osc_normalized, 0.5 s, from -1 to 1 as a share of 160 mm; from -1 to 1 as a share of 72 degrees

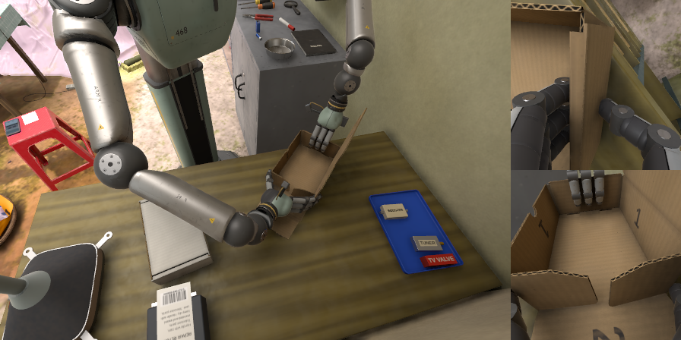R 550 -4 37, -17 92 -35, 98 18 -1, 126, tips 0 -84 140, 23 90 136, 0 89 137, -23 83 141. L 501 206 34, 8 -32 -94, -24 91 -33, 3, tips 0 11 142, 23 -11 145, 0 -11 146, -23 -11 146. Base. Camera 732 -359 674, -40 40 -82, 69 73 2

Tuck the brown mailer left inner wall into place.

[0.000, 0.000, 0.000, 0.000, 0.000, 0.000, -1.00, 0.000, 0.000, 0.000, 0.000, 0.000, 0.000, 0.000, 0.000, 0.000, 0.000, 0.000, 0.000, 0.001, 0.012, 0.000, -0.080, -0.024, -0.003, 1.00, 0.000, 0.006, 0.006, 0.000, 0.005, -0.007, 0.000, 0.007, -0.002, 0.000, 0.008, -0.003, 0.000, 0.000, 0.000]
